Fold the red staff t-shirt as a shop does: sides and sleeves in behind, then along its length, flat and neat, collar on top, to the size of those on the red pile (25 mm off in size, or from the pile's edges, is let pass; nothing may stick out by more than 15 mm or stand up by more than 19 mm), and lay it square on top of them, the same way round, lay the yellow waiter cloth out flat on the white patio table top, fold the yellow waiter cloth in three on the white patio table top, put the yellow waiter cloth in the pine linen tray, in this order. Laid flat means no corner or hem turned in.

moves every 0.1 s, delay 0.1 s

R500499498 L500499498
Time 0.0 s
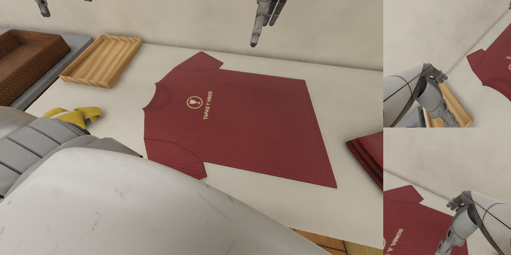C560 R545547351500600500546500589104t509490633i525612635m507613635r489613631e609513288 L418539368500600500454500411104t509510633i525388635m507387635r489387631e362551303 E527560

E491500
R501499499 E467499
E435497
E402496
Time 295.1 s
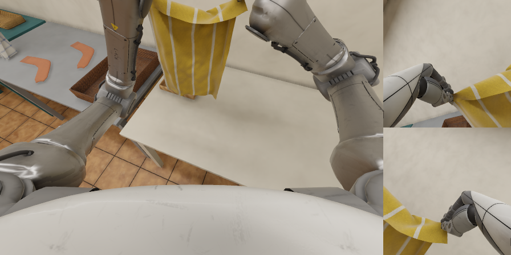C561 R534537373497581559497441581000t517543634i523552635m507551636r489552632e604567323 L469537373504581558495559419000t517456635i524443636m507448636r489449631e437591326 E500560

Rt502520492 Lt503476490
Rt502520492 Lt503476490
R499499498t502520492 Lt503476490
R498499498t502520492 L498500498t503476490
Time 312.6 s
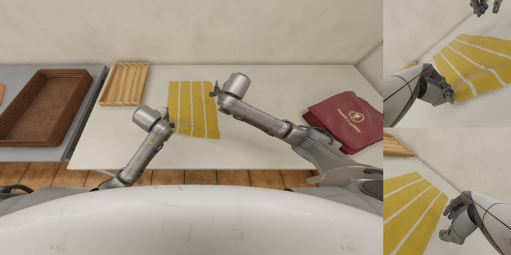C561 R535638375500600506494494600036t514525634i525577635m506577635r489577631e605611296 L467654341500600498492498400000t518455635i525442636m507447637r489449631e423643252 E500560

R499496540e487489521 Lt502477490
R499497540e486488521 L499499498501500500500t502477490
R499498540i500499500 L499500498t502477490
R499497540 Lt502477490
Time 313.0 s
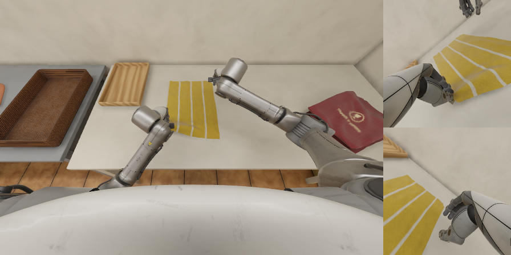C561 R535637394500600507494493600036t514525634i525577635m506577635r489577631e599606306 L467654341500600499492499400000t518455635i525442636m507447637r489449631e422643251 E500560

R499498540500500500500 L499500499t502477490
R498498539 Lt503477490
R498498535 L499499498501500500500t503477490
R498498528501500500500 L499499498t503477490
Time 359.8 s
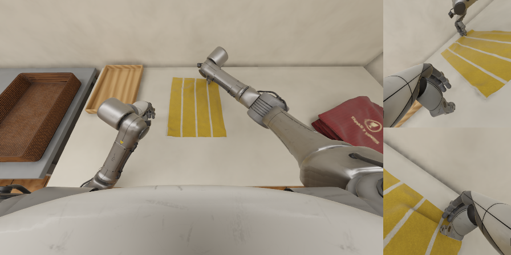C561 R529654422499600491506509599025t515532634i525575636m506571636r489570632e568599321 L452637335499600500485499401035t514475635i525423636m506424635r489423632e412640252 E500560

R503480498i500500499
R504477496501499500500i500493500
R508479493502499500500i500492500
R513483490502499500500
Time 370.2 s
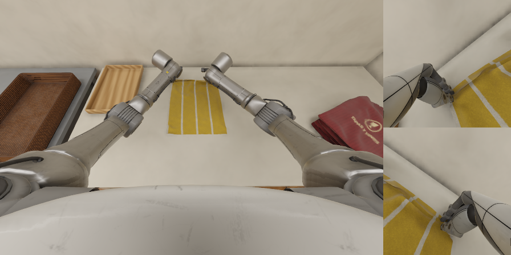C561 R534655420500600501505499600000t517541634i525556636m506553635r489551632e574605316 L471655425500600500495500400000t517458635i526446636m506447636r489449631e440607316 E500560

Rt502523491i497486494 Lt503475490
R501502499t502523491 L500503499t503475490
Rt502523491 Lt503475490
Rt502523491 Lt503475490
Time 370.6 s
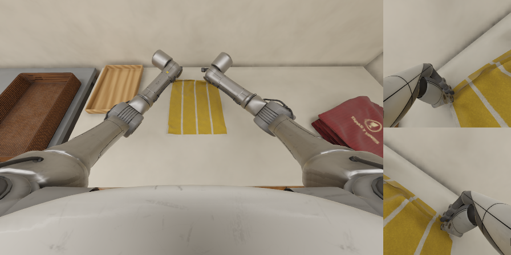C561 R534655420500600501505499600000t517541634i525556636m506553635r489551632e574605316 L471655425500600500495500400000t517458635i526446636m506447636r489449631e440607316 E500560

Rt502523491 L499502498t503475490
Rt502523491 Lt503475490
Rt502523491 Lt503475490
Rt502523491 Lt503475490
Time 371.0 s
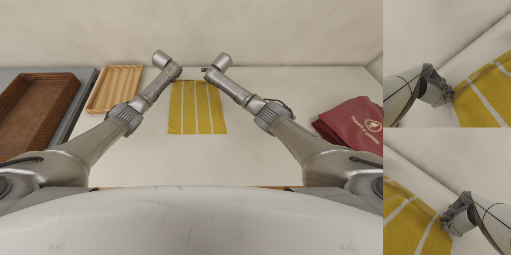C561 R534655420500600501505499600000t517541634i526556636m506553635r489551632e574605316 L471655425500600500495500400000t517458635i526446636m506447636r489449631e440607316 E500560

Rt502523491 Lt503475490
Rt502523491 L500502499t503475490
Rt502523491 Lt503475490
R501503499t502523491 Lt503475490
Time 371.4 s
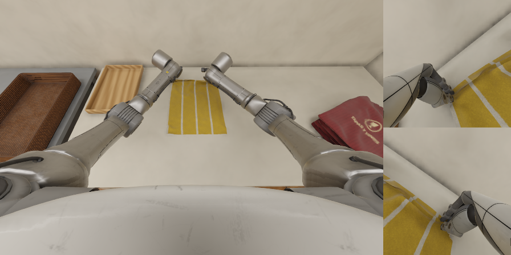C561 R534655420500600501506499600000t517541634i526556636m506553635r489551632e575605316 L471655425500600500495500400000t517458635i526446636m506447636r489449631e440607316 E500560

R501502499t502523491 Lt503475490
R501501498t502523491 L500500498t503475490
R500498499t502523491 L500498498t503475490
R500494499t502523491 L500494498t503475490
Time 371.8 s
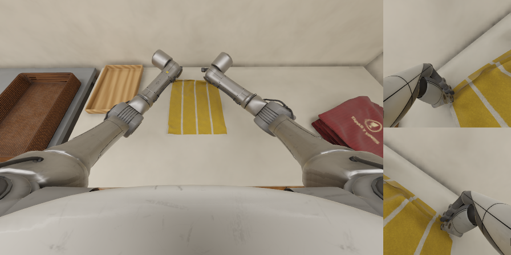C561 R534655420500600500506500600000t517541634i525556636m506553635r489551632e575605315 L471655424500600500495500400000t517458635i526446636m506447636r489449631e440607316 E500560

R500490498t502523491 L500490497501501500500t503475490
R500487497501500500500t502522491 L500487496502501500500t503475490
R500487497502500500500t502522491 L500486496t503475490
R499487497t502522491 L500487496502500500500t503475490e495497502
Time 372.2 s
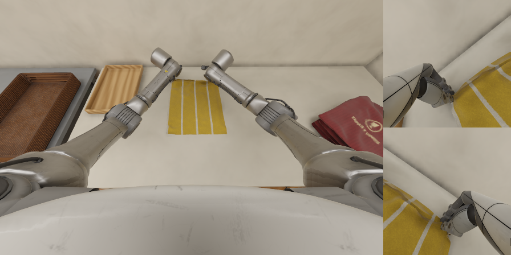C561 R534650419500600502506498600000t517542634i525555636m506554636r489551632e576605315 L471650423500600502494502400000t517458635i526446636m506447636r489449631e438608315 E500560

R499488497502500500500t502522491 L501488496502500500500t503475490e493497501
R499487497t502522491 L500488496502500499500t503475490
R500487497503500499500t502522491 L500487496503500499500t503475490
R500487497504500499500t502522491 L500487495503500500500t503475490
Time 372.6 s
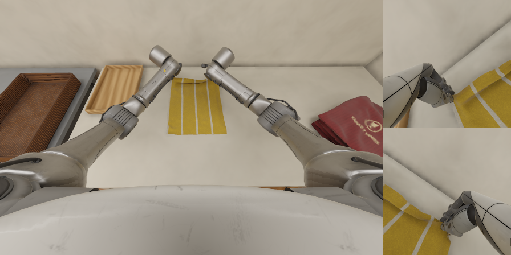C561 R534645419500600505506495600000t517542634i525555636m506554636r489551632e578605314 L471645422501600506494506400000t517458635i526446636m506447636r489449631e434609314 E500560

R500488496503500500500t502522491 L500487495503500500500t503475490
R500488496503500500500t502522491 L500488495504500500500t503475490
R499489496504500500500t502522491 L500489495504500500500t503475490
R499491496504500500500t502522491 L500491496503500500500t503475490
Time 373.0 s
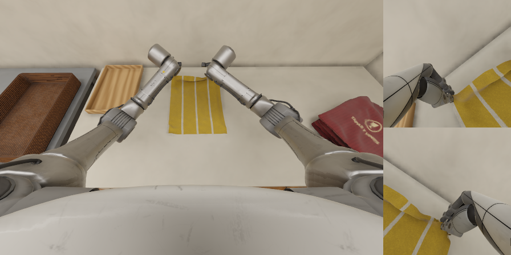C561 R534640418501599511506489599000t517542634i525555636m506554636r489551632e580606313 L471640421500599511494511401000t517458635i526446636m506447636r489449631e432611312 E500560

R500493496t502522491 L500492497502500500500t503475490
R500495497501500500500t502522491 L500495497t503475490
R500497499501500500500t502522491 L500497498501500500500t503475490
Rt502522491 Lt503475490
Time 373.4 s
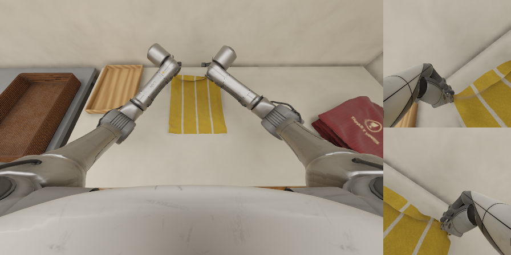C561 R534638417501599513506487599000t517542634i525555636m506554636r489551632e581607312 L472638420500599513494513401000t517458635i526446636m506447636r489449631e432612311 E500560

Rt502522491 Lt503475490
Rt502522491 Lt503475490
Rt502522491 Lt503475490
R500497498501500500500t502522491 L500497498t503475490
R500494497501499500500t502522491 L500495497501500499500t503475490
R500489496502498500500t502522491 L500490495503500499500t503475490
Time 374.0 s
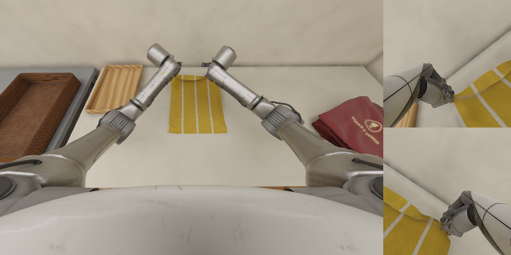C561 R534637417501599514505486599000t517542634i525555636m506554636r489551632e582607312 L472637420501599514495514401000t517458635i526446636m506447636r489449631e431612311 E500560

R500483494504497500500t502522491 L500483493504500500500t503475490
R499478492506496500500t502522491 L500478492505500500500t503475490
R499474492506496500500t502522491e512497499 L500474491506500499500t503475490
R500472492506496500500t502522491e513495500 L500472490507500499500t503475490
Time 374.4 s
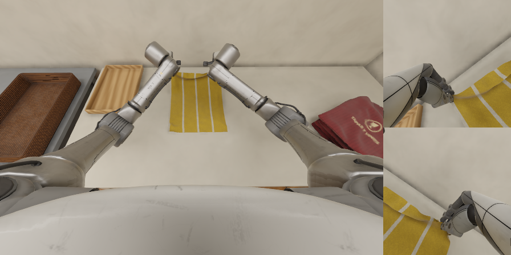C561 R534628415500598522500478598000t517542634i525555636m506554636r489551632e587607311 L471628417502598522495522403000t517458635i526446636m506447636r489449631e429614309 E500560

R499471493507496500500t502522491 L500472491507500500500t503475490
R500472494507497500500t502522491 L499472493507500500500t503475490
R500471496507498500500t502522491 L500472495507500500500t503475490
R500471497508499500500t502522491 L500471497507500500500t503475490
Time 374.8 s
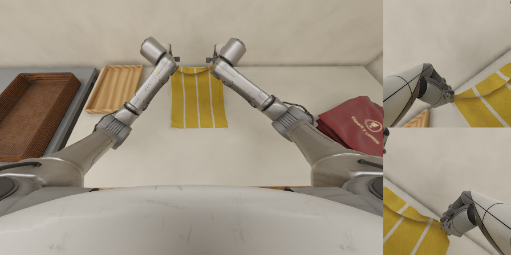C561 R534616413499595532496468595000t517542634i525555636m506554636r489551632e591605310 L472616415502595532495532406000t517458635i526446636m506447636r489449631e427615308 E500560

R500471498508500501500t502522491 L500471498507500499500t503475490e495495504
R499471498508500501500t502522491 L500471498508500499500t503475490
R499470499508500500500t502522491 L500471498508500499500t503475490
R500471499508500500500t502522491e503493504 L499471498508500500500t503475490
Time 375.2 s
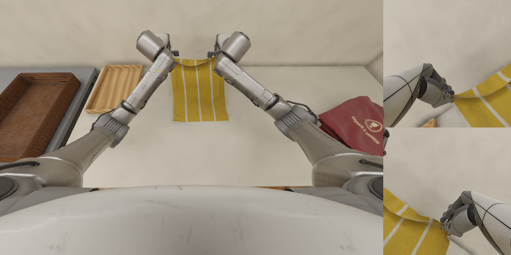C561 R533603413498590543496457590000t517542634i525555636m506554636r489551632e592604310 L472603415503590543495543410000t517458635i526447636m506447636r489449631e425614309 E500560

R500471499508500501500t502522491 L499471498508500500500t503475490
R500472500508500501500t502522491 L500471499508500500500t503475490
R500471500508500500500t502522491 L500471499508500500500t503475490
R500471501508500500500t502522491 L499472499508500499500t503475490
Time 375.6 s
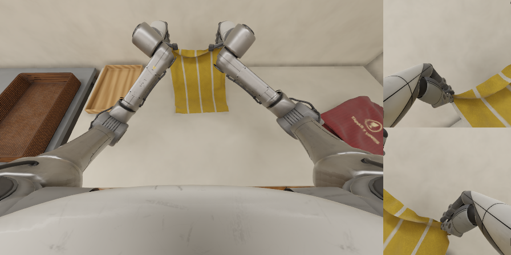C561 R533591414498584554496446584000t517542634i525555636m506554636r489551632e594602312 L472591415503585553495553416000t517458635i526447635m506447636r489449631e425612310 E500560

R499472502507500500500t502522491 L499472500508500499500t503475490
R499472503507500500500t502522491 L500472503507500500500t503475490
R500472506507500501500t502522491e500490507 L500472505506500500500t503475490
R500473508507500501500t502522491 L500473507506500499500t503475490
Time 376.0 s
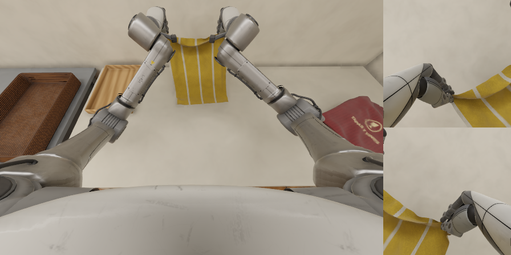C561 R533578416497578562496438578000t517542634i525555636m506554636r489551632e593599314 L471579417504579562496562422000t517458635i526447635m506447636r489449631e425609313 E500560

R500474509506500500500t502522491 L500473509507500499500t503475490
R499474511506500500500t502522491 L499475510507500500500t503475490e500487510
R499474512506500500500t502522491 L499475511506500500500t503475490
R500475511506500500500t502522491 L499475512506500499500t503475490
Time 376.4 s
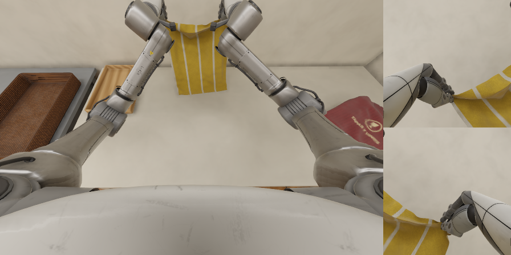C561 R533567422497572569496431572000t517542634i525555636m506554636r489551632e592594318 L471567422504573569496569428000t517458635i526447635m506447636r489449631e425604317 E500560

R500475511506500501500t502522491 L500474512506500499500t503475490
R500475512506500501500t502522491 L500474512506500500500t503475490
R500474513507500500500t502522491 L500475512506500500500t503475490
R500477512506500500500t502522491 L499478512506500500500t503475490
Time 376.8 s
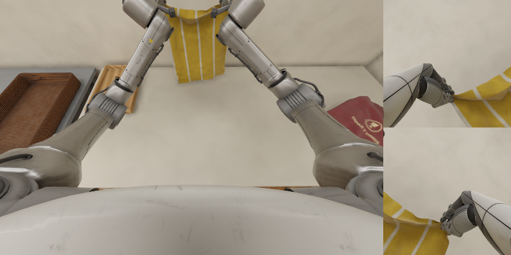C561 R533556428497566575497425566000t517542634i525555636m506554636r489551632e589589321 L471556429504567574497575434000t517458635i526447635m506447636r489449631e427598321 E500560

R500480511505500500500t502521492e496488507 L499480511506500500500t503475490
R500484509504500501500t502521492 L500484509t503475490
R500488505t502521492 L500489506503500499500t503475490
R500494502502500500500t502521492 L500494502t503475490
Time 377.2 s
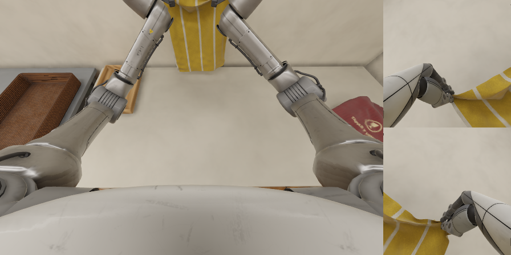C561 R533550433496562578497422562000t517543634i525555636m506554636r489551632e588585323 L471550433505562578497578438000t517458635i526447635m506447636r489449631e428595323 E500560

Rt502521492 Lt503475490
Rt502521491m500493496 Lt503475490
Rt502521491 L499498498t503475490
Rt502521491 Lt503475490
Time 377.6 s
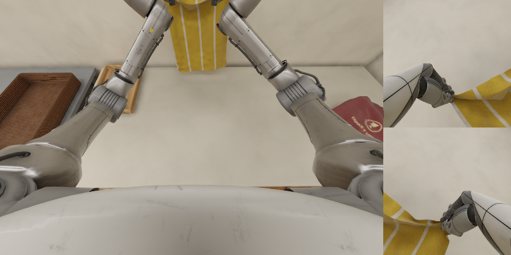C561 R533549433496561579497421561000t517543634i525555636m507554636r489551632e588585323 L471549434505562579497579439000t517458635i526447635m506447636r489449631e429595323 E500560

Rt502521492 Lt503475490
Rt502521492 L500499499t503475490
Rt502521492 Lt503475490
Rt502521492 Lt503475490
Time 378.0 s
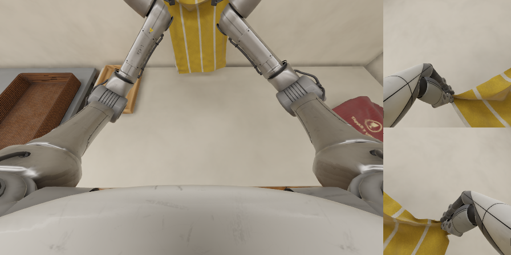C561 R533549433496561579497421561000t517543634i525555636m507554636r489551632e588585323 L471549434505562579497579439000t517458635i526447635m506447636r489449631e429594323 E500560

Rt502521491 Lt503475490
Rt502521491 Lt503475490
Rt502521491 Lt503475490
Rt502521492 Lt503475490
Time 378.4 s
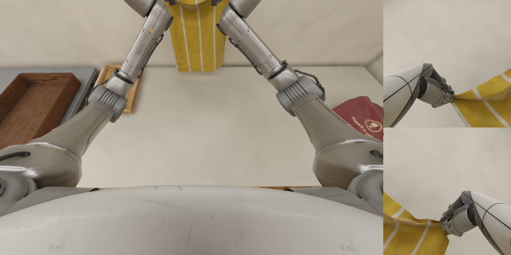C561 R533549433496561579497421561000t517543634i525555636m507554636r489551632e588586323 L471549434505561579497579439000t517458635i526447635m506447636r489449631e429594323 E500560

Rt502521492 Lt503475490
Rt502521492 Lt503475490
Rt502521491 Lt503475490
Rt502521491 Lt503475490
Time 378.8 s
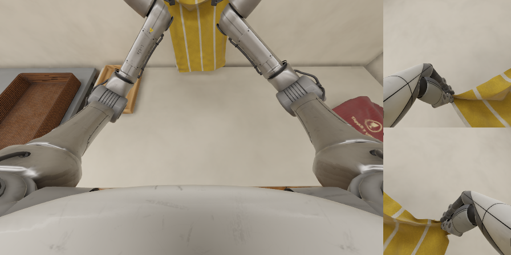C561 R533549433496561579497421561000t517543634i525555636m507554636r489551632e588586323 L471549434505562579497579439000t517458635i526447635m506447636r489449631e429594323 E500560

Rt502521491 Lt503475490
Rt502521491 Lt503475490
Rt502521492 Lt503475490
Rt502521492 Lt503475490
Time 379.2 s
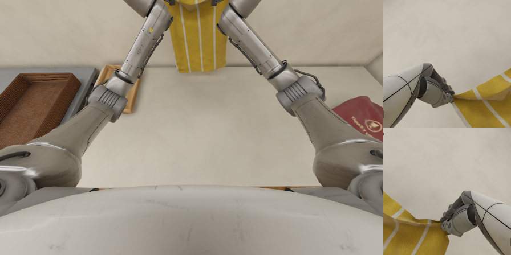C561 R533549433496561579497421561000t517543634i525555636m507554636r489551632e588586323 L471549434505562579497579439000t517458635i526447635m506447636r489449631e429594323 E500560

Rt502521492 Lt503475490
Rt502521491 Lt503475490
Rt502521491 Lt503475490
Rt502521491 Lt503475490
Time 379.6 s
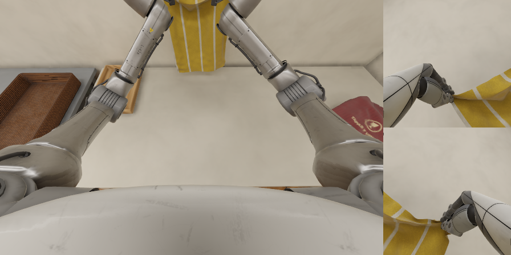C561 R533549433496561579497421561000t517543634i525555636m507554636r489551632e588586323 L471549434505562579497579439000t517458635i526447635m506447636r489449631e429594323 E500560

Rt502521491 Lt503475490
Rt502521492 Lt503475490
Rt502521492 Lt503475490
Rt502521492 Lt503475490
Rt502521491 Lt503475490
Rt502521491 Lt503475490
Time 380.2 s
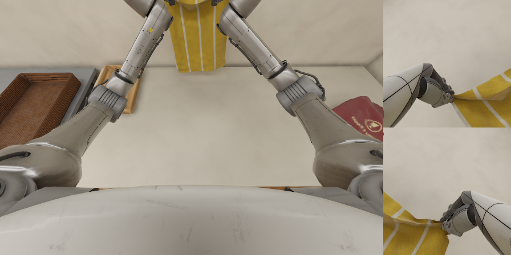C561 R533549433496561579497421561000t517543634i525555636m507554636r489551632e588586323 L471549434505562579497579439000t517458635i526447635m506447636r489449631e429594323 E500560

Rt502521491 Lt503475490
Rt502521491 Lt503475490
R500500498t502521492 L500500498t503475490
R500501498t502521492 Lt503475490
R499504497499500500500t502521492 L500502497t503475490
R499507496t502521491 L499504496499500500500t503475490
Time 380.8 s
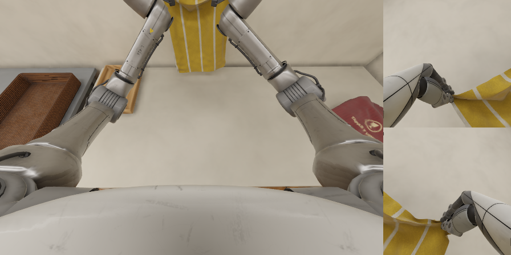C561 R533550433496562579497421562000t517543634i525555636m507554636r489551632e588586323 L471550433505561579497579439000t517458635i526447635m506447636r489449631e429595323 E500560

R500510495499500500500t502521491 L499506495t503475490
R500511495t502521491 L500507495499500501500t503475490
R500511495499499500500t502521491 L500508495499500501500t503475490
R500511496498499500500t502521492 L500507495499500500500t503475490
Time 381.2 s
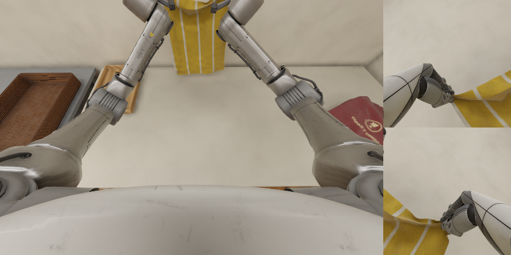C561 R533556431496563578497422563000t517543634i525555636m507554636r489551632e588590321 L471554432504563578496578437000t517458635i526447635m506447636r489449631e428597322 E500560

R500511496t502521492 L500507495499500500500t503475490
R499511495499500500500t502521492 L500507495498500500500t503475490e497502498
R499512495499500500500t502521491 L499508495t503475490e496502498
R500512495499500500500t502521491 L499507495t503475490
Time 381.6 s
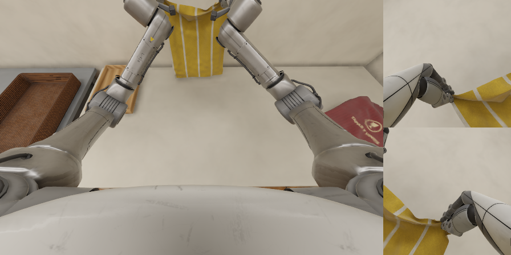C561 R533561430496564576497423564000t517543634i525555636m507554636r489551632e589593319 L471557430504565576497576436000t517458635i526447635m506447636r489449631e427599320 E500560

R500510495499500500500t502521491 L500506495499500501500t503475490
R500508496499500500500t502521491 L500505495t503475490
R500506497499500500500t502521492 L500503496t503475490
R500503498t502521492 L500502498t503475490
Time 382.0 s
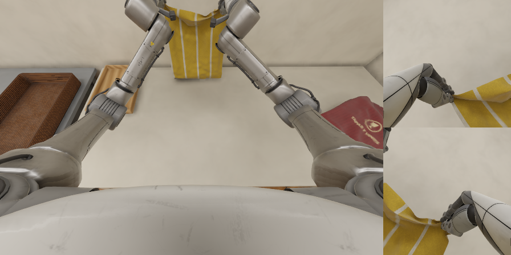C561 R533565429496565575497424565000t517543634i525555636m507554636r489551632e589595318 L471560429504565576496576435000t517458635i526447635m506447636r489449631e426601319 E500560

R500501498t502521492 Lt503475490
Rt502521491 Lt503475490
Rt502521491 L499499498t503475490
Rt502521491 Lt503475490
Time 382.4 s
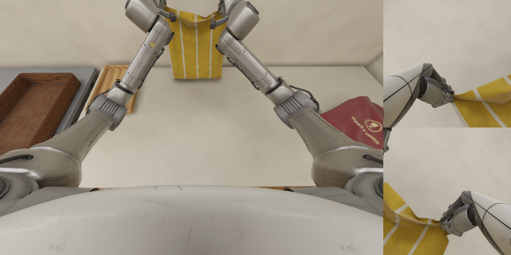C561 R533566428496566575497425565000t517543634i525555636m507554636r489551632e589596318 L471561429504565576496576435000t517458635i526447635m506447636r489449631e426601319 E500560

Rt502521491 Lt503475490
Rt502521492 Lt503475490
Rt502521492 Lt503475490
Rt502521492 Lt503475490
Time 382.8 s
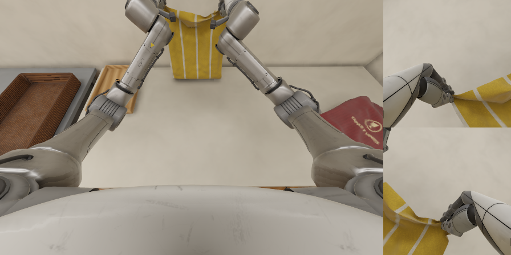C561 R533566428496566575497425566000t517543634i525555636m507554636r489551632e589596318 L471561429504565576496576435000t517458635i526447635m506447636r489449631e426601319 E500560

Rt502521491 Lt503475490
Rt502521491 Lt503475490
Rt502521491 Lt503475490
Rt502521491 Lt503475490
Rt502521491 Lt503475490
Rt502521492 Lt503475490 B496500500
Rt502521492 Lt503475490 B483499500
Rt502521492 Lt503475490 B468498501
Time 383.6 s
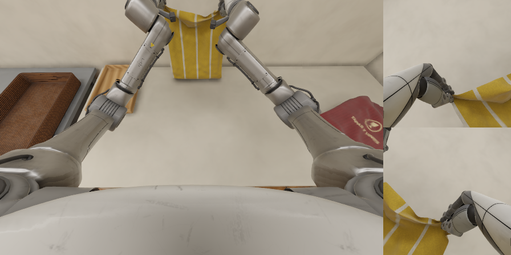C561 R533567428496566575496425566000t517543634i525555636m507554636r489551632e589595315 L471562428504566575496575434000t517458635i526447635m506447636r489449631e426601317 E500560

Rt502521491 Lt503475490 B458498501
Rt502521491 Lt503475490 B457498500
Rt502521491 L500498498t503475490 B465498500
Rt502521491 Lt503475490 B481499501
